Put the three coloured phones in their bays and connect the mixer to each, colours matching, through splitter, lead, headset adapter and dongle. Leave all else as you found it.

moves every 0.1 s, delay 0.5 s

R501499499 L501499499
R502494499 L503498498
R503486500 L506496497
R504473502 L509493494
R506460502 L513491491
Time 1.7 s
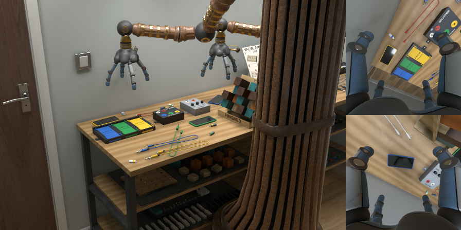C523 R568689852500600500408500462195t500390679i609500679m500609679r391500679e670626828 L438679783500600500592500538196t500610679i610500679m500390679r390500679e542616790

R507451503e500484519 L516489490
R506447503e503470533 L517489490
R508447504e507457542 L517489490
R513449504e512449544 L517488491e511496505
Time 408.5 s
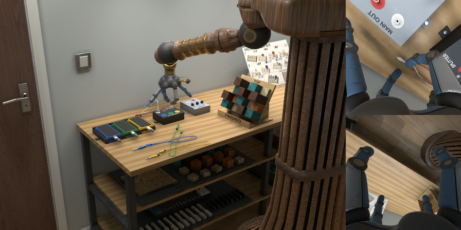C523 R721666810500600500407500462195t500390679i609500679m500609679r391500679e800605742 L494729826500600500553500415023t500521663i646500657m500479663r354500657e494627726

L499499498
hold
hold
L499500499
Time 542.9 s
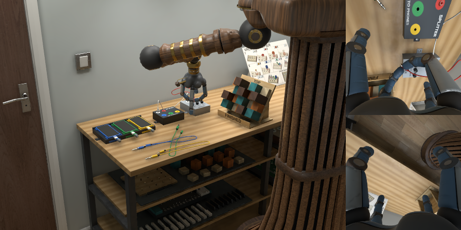C523 R721666810500600500407500462195t500390679i609500679m500609679r391500679e800606742 L528715790502599515401500517003t500511663i617500676m500488662r384500676e477623690

L499505499
hold
L500500499
hold
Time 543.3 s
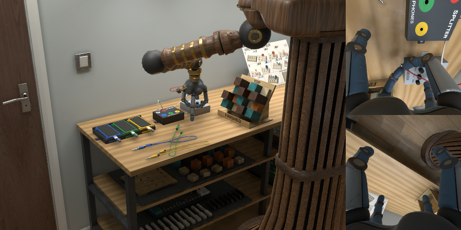C523 R721666810500600500407500462195t500390679i609500679m500609679r391500679e800606742 L529723790502599514401500517003t500511663i616500677m500488662r384500677e479628691

hold
hold
L500503500t500493494i499500500m501511492r501500501
L500506500t500494496m501509494
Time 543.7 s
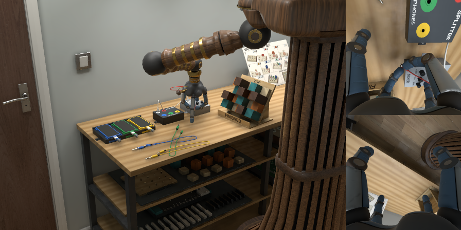C523 R721666810500600500407500462195t500390679i609500679m500609679r391500679e800606742 L529725790502599515401500517003t500511663i616500677m500488662r384500677e479629691

L500506500t500496496m501507495
L500506500t500497497m500505496
L500507500t500497498i503500499m500504497r497500499
L500508501500499500500t500497499i506500498m499503499r494500497
L500509502t500498499i509500496r492500496
L500508503i509500495r492500496
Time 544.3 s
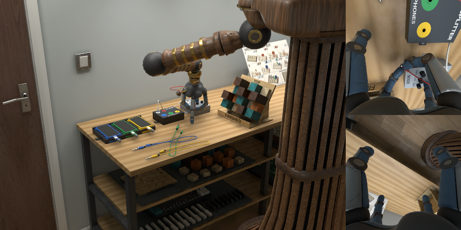C523 R721666810500600500407500462195t500390679i609500679m500609679r391500679e800606742 L529726790502599515401500517003t500510662i615500677m500488662r384500677e480630691

L500506503i508500495m500503498r494500496
L501504504i507500495m499503498r496500497
L501502504i506500496r497501498
L501501504i505500497r497501498
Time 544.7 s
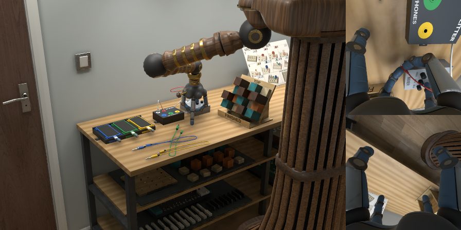C523 R721666810500600500407500462195t500390679i609500679m500609679r391500679e800606742 L529728791502599516401500516004t500511663i620500675m500488663r379500674e480632690

Li505500498m496502499
Li503500498r498500499
Li502500499
Li502500498r499500499
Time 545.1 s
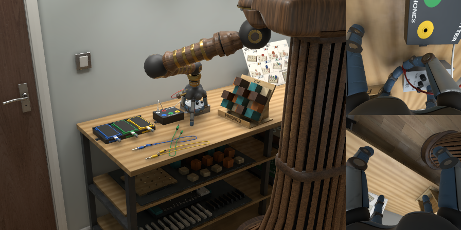C523 R721666810500600500407500462195t500390679i609500679m500609679r391500679e800606743 L529730792502599516401500516005t500512663i629500670m502488663r369499668e481633691

Li502500499m497502499
hold
hold
L502500499i502500498r499500500
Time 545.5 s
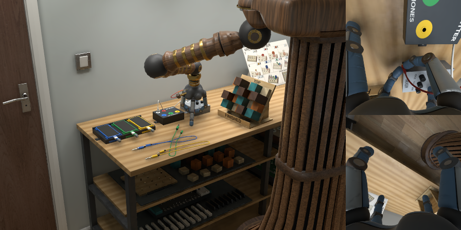C523 R721666810500600500407500462195t500390679i609500679m500609679r391500679e800606743 L529730793502599515401500516005t500513663i634500667m502488662r365500666e481633692

L502500497i504500497
L502500497i503500498
L502499497i499500500
L503499498i500500499
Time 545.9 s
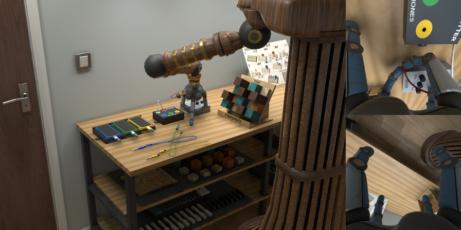C523 R721666810500600500407500462195t500390679i609500679m500609679r391500679e800606742 L529730793502599515401500516005t500513663i637500665m502488662r364500665e481633693

hold
Lr500500499
L503500501
L503500502r501500500
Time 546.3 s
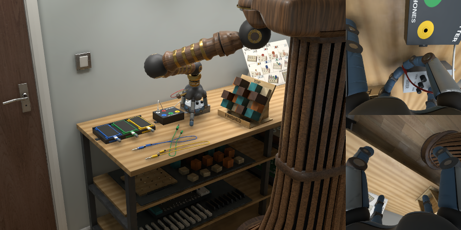C523 R721666810500600500407500462195t500390679i609500679m500609679r391500679e800606742 L529731792502599515401500516005t500512663i640500663m500488663r363500665e481633692

L503499502
L503499502
hold
hold
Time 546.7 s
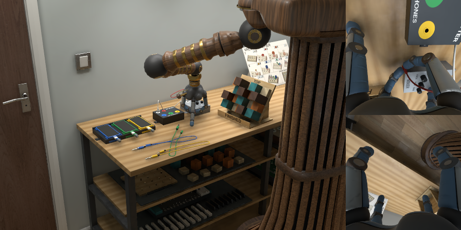C523 R721666810500600500407500462195t500390679i609500679m500609679r391500679e800606742 L529731792502599515401500516005t500513663i635500667m499488663r363500665e481633692

hold
hold
hold
hold
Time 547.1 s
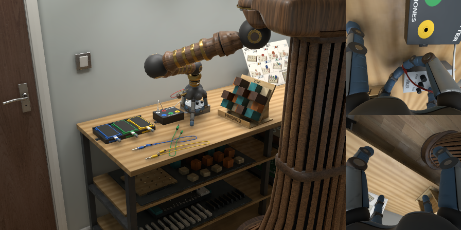C523 R721666810500600500407500462195t500390679i609500679m500609679r391500679e800606742 L529731792502599515401500516005t500513664i635500667m500488662r364500665e481633692

hold
L502499499
L502499497
L502499496
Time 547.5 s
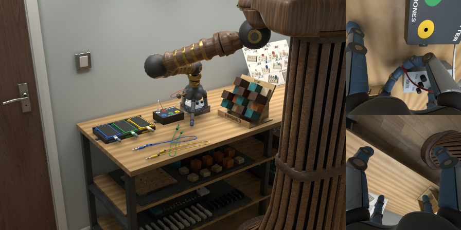C523 R721666810500600500407500462195t500390679i609500679m500609679r391500679e800606742 L529731792502599515401500516005t500513664i635500667m500488662r364500665e481633692

L502499496
L502499497
L502499499
L501500500
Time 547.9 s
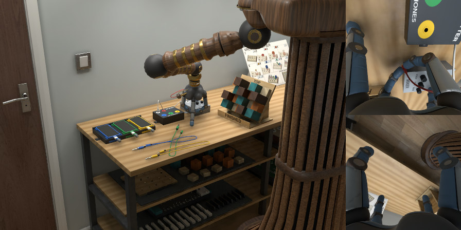C523 R721666810500600500407500462195t500390679i609500679m500609679r391500679e800606742 L529731792502599515401500516005t500513664i635500667m500488663r364500665e481633692

L500500501
hold
L500499500
hold
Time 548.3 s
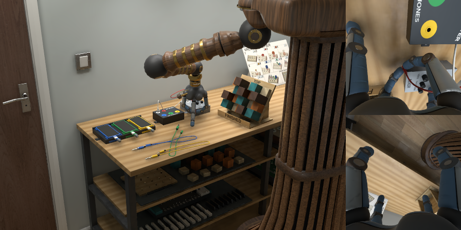C523 R721666810500600500407500462195t500390679i609500679m500609679r391500679e800606742 L530730791502599515401500516005t500512663i635500667m499487663r364500665e481633691

hold
hold
hold
hold
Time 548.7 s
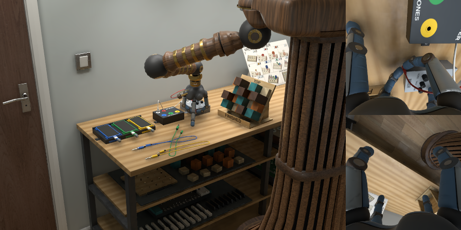C523 R721666810500600500407500462195t500390679i609500679m500609679r391500679e800606742 L530731791502599515401500516005t500511663i635500667m499487663r364500665e481633692

L499499500
L499499501
L499500502
L500500502
L500499502
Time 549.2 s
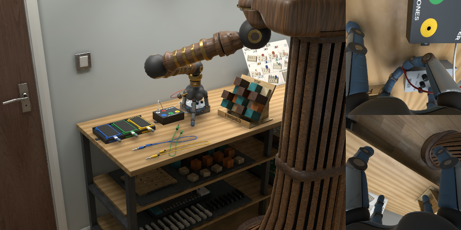C523 R721666810500600500407500462195t500390679i609500679m500609679r391500679e800606742 L530731791502599515401500516005t500511663i635500667m499487663r364500665e481633692

L499499502
L499499502
L500499502
L500499502t500499500m498505497
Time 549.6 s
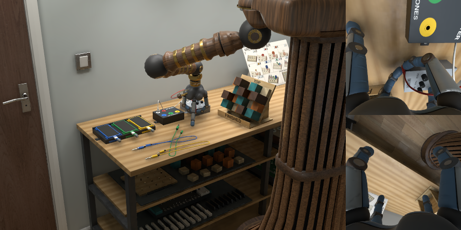C523 R721666810500600500407500462195t500390679i609500679m500609679r391500679e800606742 L530731792502599515401500516005t500511662i635500667m501486664r364500665e481633693

hold
hold
hold
hold
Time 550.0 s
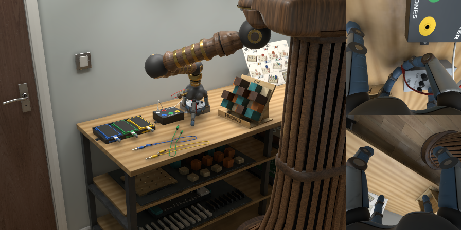C523 R721666810500600500407500462195t500390679i609500679m500609679r391500679e800606742 L530730792502599515401500516006t500511662i635500667m501485664r364500665e481633693

Lt500495497m497511492
Lt500490492i504500497m497519485r503500503
L499500501t500485488i501500499m497525478r506500504
Li498500501m496525478r508500505
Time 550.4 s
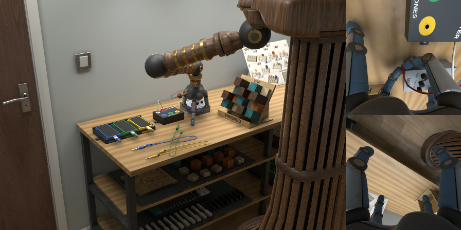C523 R721666810500600500407500462195t500390679i609500679m500609679r391500679e800606742 L530730792502599515401500516007t500511663i635500667m501485664r364500665e481633693

L500499501i496500503r508500505
Li498500501r508500505
Lt501486488i499500500r508500505
hold
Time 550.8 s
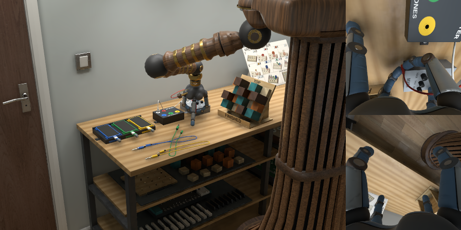C523 R721666810500600500407500462195t500390679i609500679m500609679r391500679e800606742 L530730793502599515401500516005t500511663i635500667m502487663r364500666e481633693

L500499500i494500503r508500505
L499499498t501486487i492500505m494524479
L499498496
L499496494t501486488i491500505r508500505
